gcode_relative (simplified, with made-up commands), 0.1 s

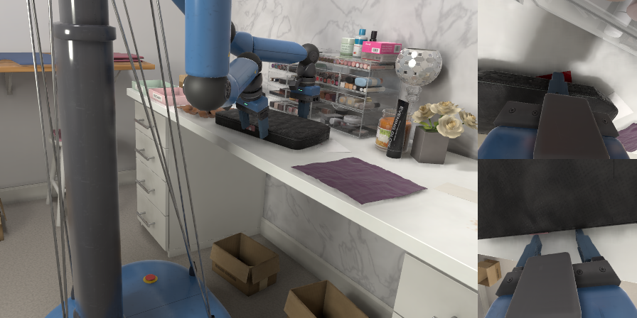R 395 48 785, 33 24 -91, 24 -96 -16, 70. L 637 102 783, 3 0 -100, 20 -98 1, 0. Base. Camera -348 -1015 1126, 52 79 -32, 85 -53 6

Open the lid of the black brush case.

T1 G91 G1 X0.1 Y-0.5 Z0.2 A1.0 B0.2 C0.1 S69.5
T2 G91 G1 X0.0 Y0.0 Z0.0 A0.0 B0.0 C0.0 S4.1
